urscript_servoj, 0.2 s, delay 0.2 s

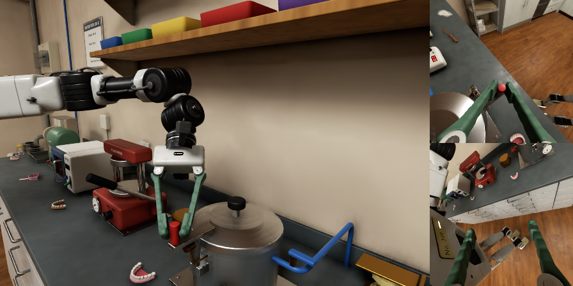R joints 122 69 -40 144 -69 44 -29, 339 -199 1273, 8 67 -74, 69 -57 -44, 124. L joints 123 14 -91 47 -65 38 -136, 746 40 1111, 1 -69 -72, -100 -1 -1, 16. Torso joints 464. Camera 812 -375 1358, 0 98 -21, 100 0 1
servoj([2.1326, 1.1967, -0.7010, 2.5133, -1.2009, 0.7613, -0.5059]) # right
rq_move(0) # right
servoj([2.1381, 0.2482, -1.5830, 0.8183, -1.1309, 0.6665, -2.3771]) # left
rq_move(221) # left
set_torso([0.464])

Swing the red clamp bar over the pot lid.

servoj([2.1363, 1.1931, -0.6986, 2.5175, -1.1992, 0.7616, -0.4961]) # right
servoj([2.1556, 0.2142, -1.6309, 0.7609, -1.1544, 0.7150, -2.4003]) # left
rq_move(192) # left
